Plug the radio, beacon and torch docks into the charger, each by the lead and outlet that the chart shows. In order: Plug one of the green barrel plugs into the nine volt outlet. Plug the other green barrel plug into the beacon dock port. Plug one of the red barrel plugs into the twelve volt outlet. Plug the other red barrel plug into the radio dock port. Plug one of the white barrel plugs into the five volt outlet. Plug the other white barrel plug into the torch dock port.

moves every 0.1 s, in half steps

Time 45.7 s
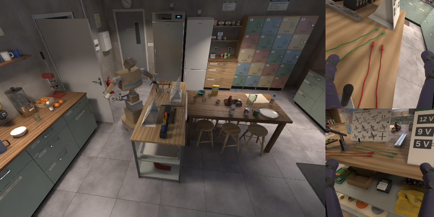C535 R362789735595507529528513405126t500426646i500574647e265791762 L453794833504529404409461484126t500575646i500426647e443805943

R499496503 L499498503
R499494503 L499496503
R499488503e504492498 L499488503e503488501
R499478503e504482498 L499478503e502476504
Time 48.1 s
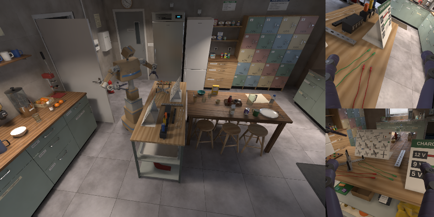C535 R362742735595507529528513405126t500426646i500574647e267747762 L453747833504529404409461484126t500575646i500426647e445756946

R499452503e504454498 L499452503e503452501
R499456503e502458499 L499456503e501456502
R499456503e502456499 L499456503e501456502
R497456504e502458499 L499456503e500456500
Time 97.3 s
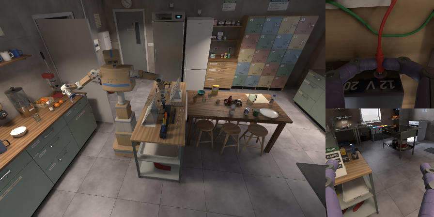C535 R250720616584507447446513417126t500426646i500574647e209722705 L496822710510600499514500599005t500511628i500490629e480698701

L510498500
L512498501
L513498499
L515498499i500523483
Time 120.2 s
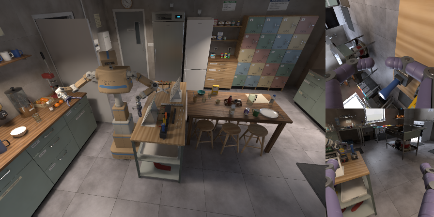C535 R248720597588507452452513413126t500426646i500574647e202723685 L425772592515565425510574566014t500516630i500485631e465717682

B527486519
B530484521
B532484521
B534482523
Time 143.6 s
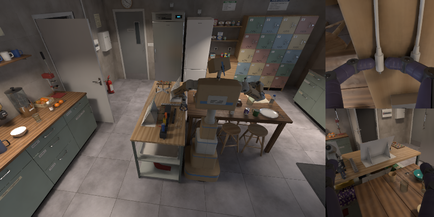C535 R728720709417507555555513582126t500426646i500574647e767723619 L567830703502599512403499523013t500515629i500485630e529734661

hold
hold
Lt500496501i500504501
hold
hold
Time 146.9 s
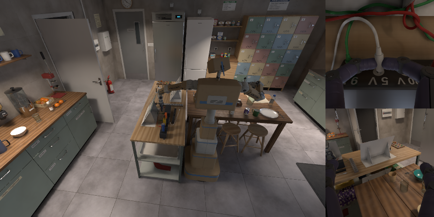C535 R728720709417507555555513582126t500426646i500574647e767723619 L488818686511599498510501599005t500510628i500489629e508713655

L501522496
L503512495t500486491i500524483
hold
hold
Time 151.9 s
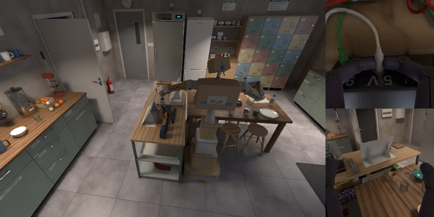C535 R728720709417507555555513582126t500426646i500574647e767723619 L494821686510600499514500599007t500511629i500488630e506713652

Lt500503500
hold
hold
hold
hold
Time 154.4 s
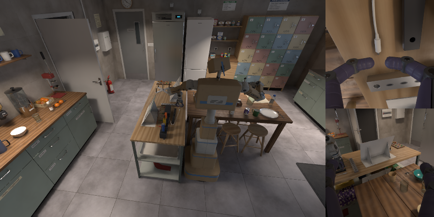C535 R728720709417507555555513582126t500426646i500574647e767723619 L552816707503599511404500527015t500516630i500485631e518724660

L506504501
L500500498500500500500
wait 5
L496498499
hold
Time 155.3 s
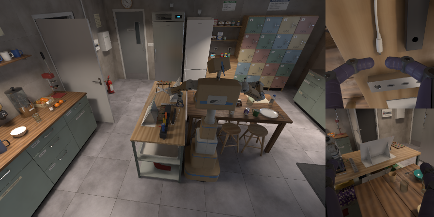C535 R728720709417507555555513582126t500426646i500574647e767723619 L553817707503599511404500527015t500516630i500485631e519725660

hold
hold
L500506498
L501518496
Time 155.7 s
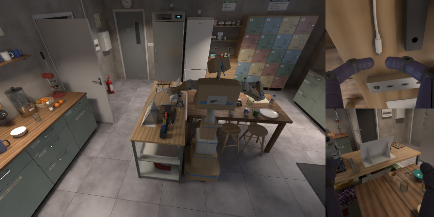C535 R728720709417507555555513582126t500426646i500574647e767723619 L552817707503599511404500527015t500516630i500485631e519725660

L501532496502498500500
L500542498
L500542498
L500536498
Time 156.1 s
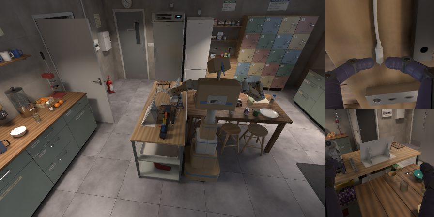C535 R728720709417507555555513582126t500426646i500574647e767723619 L553826707503599512403500526015t500516630i500485631e522729660

L498526498
L498518498
L498510498
L498506498
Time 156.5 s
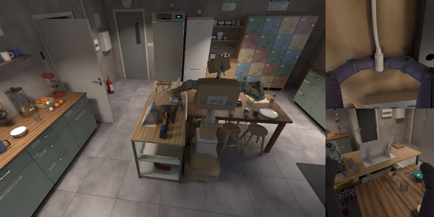C535 R728720709417507555555513582126t500426646i500574647e767723619 L553830707503599512403500526014t500516630i500485630e524731660

L498502498500498500500
L498502498
Lt500501501
hold
Lt500496501i500504501
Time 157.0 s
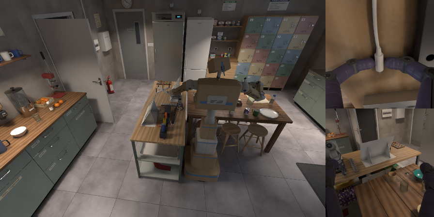C535 R728720709417507555555513582126t500426646i500574647e767723619 L553830707503599512403500525014t500516629i500485630e524731660

hold
Lt500496501i500504501
Lt500499499i500503498
Lt500493495i500513492
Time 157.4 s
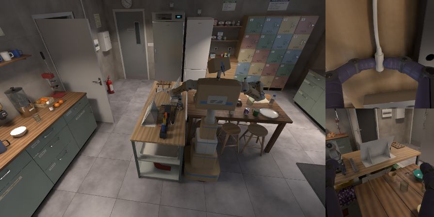C535 R728720709417507555555513582126t500426646i500574647e767723619 L553830707503599512403500525008t500512629i500488630e524731660

Lt500487491i500522485
Lt500486491i500523484
L499492496t500485491i500523485
L499484496
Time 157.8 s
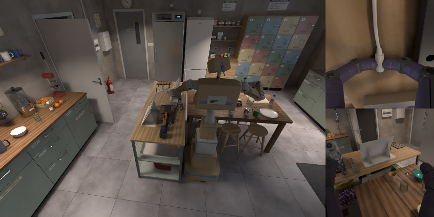C535 R728720709417507555555513582126t500426646i500574647e767723619 L553830707503599512403500525005t500511628i500490629e524731660

L497472497500502500500
L491464494500506500500i500523484
L481454486500514502500
L468450477497522503500
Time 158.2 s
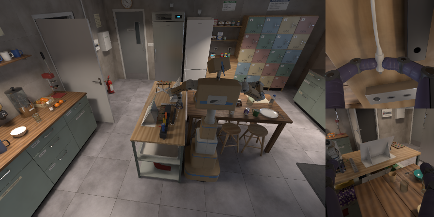C535 R728720709417507555555513582126t500426646i500574647e767723619 L550822705502599512405499532005t500511628i500490629e520727659

L450446465495532503500
L438444456495542503500
L426444447493550505500
L419448441493556505500
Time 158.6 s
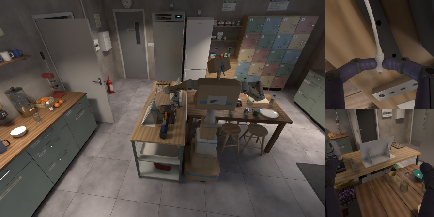C535 R728720709417507555555513582126t500426646i500574647e767723619 L537811696502600507420497559005t500511628i500490629e509716654

L413456440493560505500
L414464443495562503500
L409474446495564503500
L406484445497568503500
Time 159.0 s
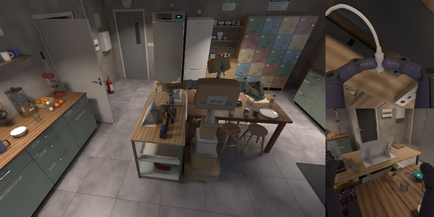C535 R728720709417507555555513582126t500426646i500574647e767723619 L519805684502600503453498588005t500511628i500490629e500702645

L401494446497572503500
L403500446499572504500
L406502441499566506500
L414502432496560507500
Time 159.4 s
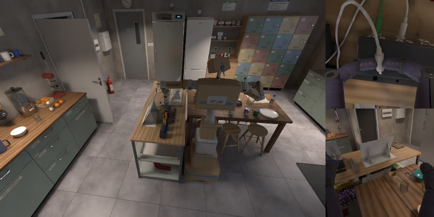C535 R728720709417507555555513582126t500426646i500574647e767723619 L499805672499600501500499600005t500511628i500490629e496692638

L425500422496550511500
L439498413496536511500
L452496402494524511500
L461494395494512507500
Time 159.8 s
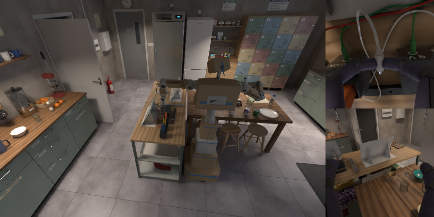C535 R728720709417507555555513582126t500426646i500574647e767723620 L487805654492600497523504597005t500511628i500490629e495685635

L472496392493502503500
L479498389493494496500
L483500388493488494500
L484500386493484492500
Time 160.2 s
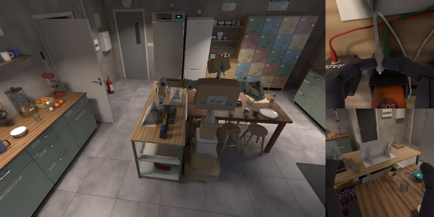C535 R728720709417507555555513582126t500426646i500574647e767723620 L483805631494600492519509598005t500511628i500490629e495680633

L486502384492482490500
L486502386492484490500
L486500384492484490500
L485502388491484492500
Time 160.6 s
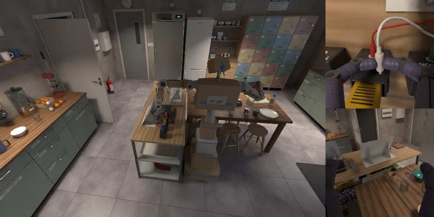C535 R728720709417507555555513582126t500426646i500574647e767722620 L480806608503599486508513599004t500511628i500490629e495683632

L483506390487488493500
L482514394485492495500
L478524403480500496500
L476532413478506497500
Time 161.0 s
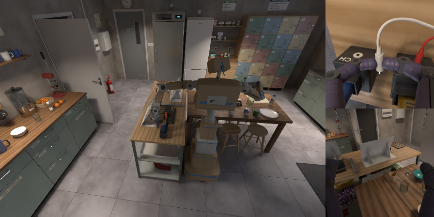C535 R728720709417507555555513582126t500426646i500574647e767722620 L476810587508596475505525597005t500511628i500490629e495695628

L477540427478510499500
L483544439481512502500e518572483
L488540459485510503500
L493534474491506502500
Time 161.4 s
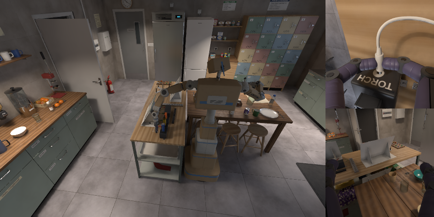C535 R727720709417507555555513582126t500426646i500574647e767722620 L473819576506593463512536592004t500511628i500490629e498708624

L498522483496504501500
L502512490
hold
hold
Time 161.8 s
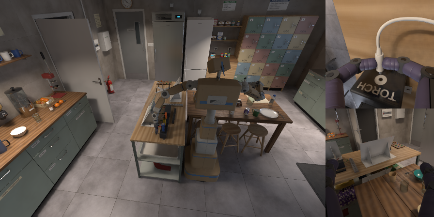C535 R728720709417507555555513582126t500426646i500574647e767722620 L473821574505592462513537592004t500511628i500490629e500713622

L500498498
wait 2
L505498497
L509500496500498502500
L511500496
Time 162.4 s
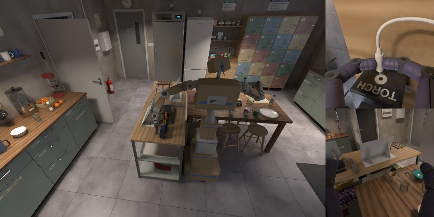C535 R728720709417507555555513582126t500426646i500574647e767722620 L474821574505592462512538592004t500511628i500490629e500713622

L511500496
L511498496
L511498496
L511498496
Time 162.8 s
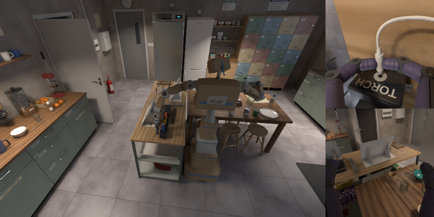C535 R728720709417507555555513582126t500426646i500574647e767722620 L476822573505592462512538592004t500511628i500490629e500712623

L511498496
L509498498
L509498498
L509498498
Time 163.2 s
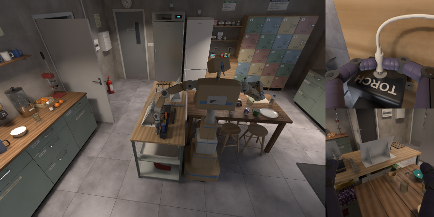C535 R727720709417507555555513582126t500426646i500574647e767722620 L477821573505592461512538592004t500511628i500490629e499711624

L509500496
L511500496500498500500
L513498497
L513498497
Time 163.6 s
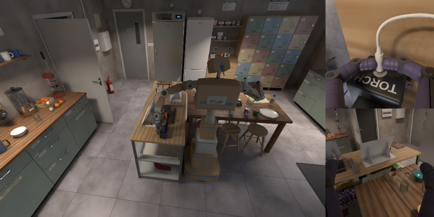C535 R727720709417507555555513582126t500426646i500574647e767722620 L478821573505592461511538592004t500511628i500490629e499711624

L515500495
L517500496
L519498496
L522500494t500486491i500523482
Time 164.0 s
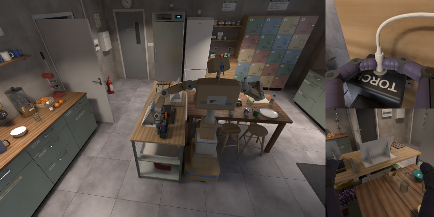C535 R727720709417507555555513582126t500426646i500574647e767722620 L479821573505592461511538592004t500511628i500490629e499710624

L519500496
L522500494
L524500495
L526500493
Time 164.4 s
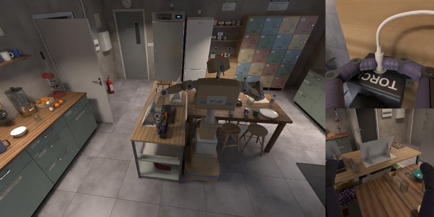C535 R727720709417507555555513582126t500426646i500574647e767722620 L479821573504592461511538592005t500511628i500490629e499710625

hold
L503498497
hold
L505498497500500500500
